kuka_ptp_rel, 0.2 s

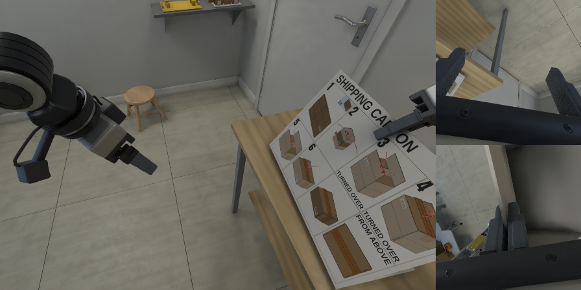R joints 86 84 -89 103 -65 68 7, 421 -338 251, 19 50 -85, 16 -87 -47, 3. L joints 92 62 -91 134 79 -73 36, 371 165 251, 27 -20 -94, 61 79 0, 100. Torso joints 471. Base. Head 0 49. Camera 118 0 561, 66 0 -75, 0 -100 0

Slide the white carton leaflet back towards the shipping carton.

R: PTP_REL {A1 -0.44, A2 0.55, A3 0.00, A4 0.68, A5 0.35, A6 0.69, A7 -2.19}
R: GRIP(0.0)
